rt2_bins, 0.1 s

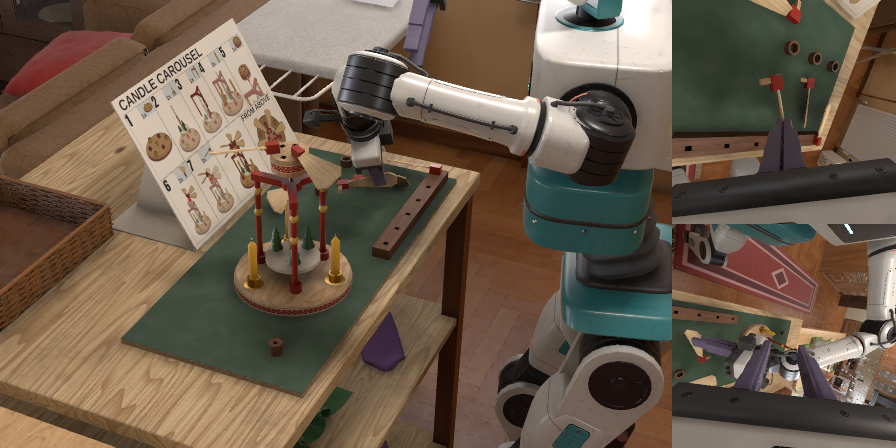R 345 -94 354, 7 77 -64, 6 64 77, 44. L 404 -129 87, -10 -50 -86, 21 -86 47, 2. Base. Camera 119 1633 1109, 17 -83 -53, -98 -20 0

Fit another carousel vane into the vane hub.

0 128 128 128 128 128 128 168 124 136 143 118 124 114 255 128 128 128
